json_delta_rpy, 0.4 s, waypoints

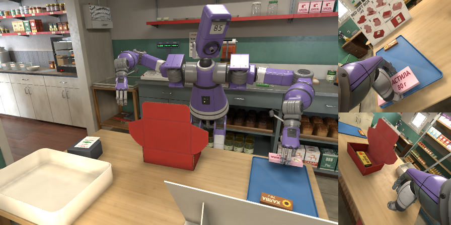R 352 -407 222, 1 -1 -100, 94 34 1, 37, tips 15 21 125, 21 73 125, 4 73 125, -13 73 121. L 466 396 50, -10 1 -99, -99 8 10, 51, tips 15 -11 124, 24 -77 125, 7 -77 125, -10 -43 55. Base. Camera 1398 163 580, -90 -27 -34, -28 96 -3

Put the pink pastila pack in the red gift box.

{"right": {"position": {"x": 0.0, "y": 0.0, "z": -0.1}, "thumb": {"thumb_x": -0.4, "thumb_y": -0.2, "thumb_z": -0.3}, "middle": {"middle_x": 0.0, "middle_y": -0.1, "middle_z": 0.0}}, "left": {"position": {"x": 1.4, "y": -10.8, "z": 65.9}, "rotation": {"roll": 0.0, "pitch": 0.1, "yaw": 0.0}, "grip": 0.38, "thumb": {"thumb_x": 1.1, "thumb_y": -12.0, "thumb_z": -1.0}, "index": {"index_x": -0.3, "index_y": 7.9, "index_z": -1.0}, "middle": {"middle_x": -0.2, "middle_y": 5.3, "middle_z": -1.1}, "ring": {"ring_x": 0.0, "ring_y": -0.4, "ring_z": -0.1}}, "base": {"forward": -0.1, "left": -0.1, "turn_left": 0.0}}
